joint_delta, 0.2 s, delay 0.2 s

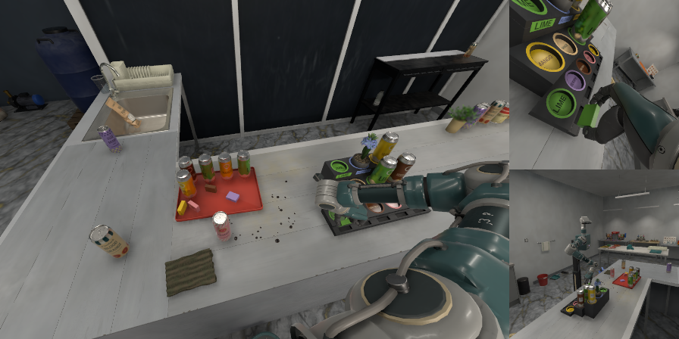R joints 41 85 -82 110 46 -91 143, 281 -505 76, -14 -6 -99, -27 -96 10, 45, tips 15 15 124, 23 75 125, 7 75 124, -10 43 56, -22 42 51. Torso joints 896. Base. Head -28 46. Camera 123 -44 719, 61 -32 -72, -47 -88 0

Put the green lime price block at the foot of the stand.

R486503492486496525506486t501514498i499493499m500492498r500499501l500500500 B500500500 E499500
